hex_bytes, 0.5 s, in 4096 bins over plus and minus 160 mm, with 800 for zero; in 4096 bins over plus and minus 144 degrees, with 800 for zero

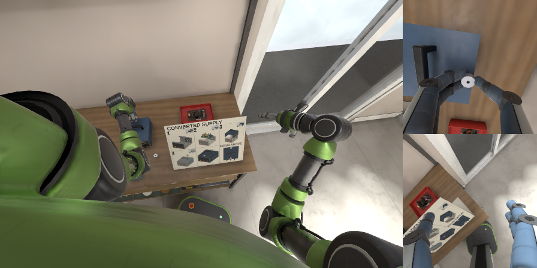R 314 585 345, 9 91 42, 86 15 -49, 126, tips 0 -75 146, 12 74 147, -12 74 147. L -411 849 553, 0 100 -3, -16 3 99, 14, tips 0 15 144, 12 -15 145, -12 -16 146. Base. Camera 1824, 0 89 46, 100 0 0

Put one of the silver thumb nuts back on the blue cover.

8057F6807800800800000800800800800800800800800800802809813800800800FFA800800800800800800800800800800800800
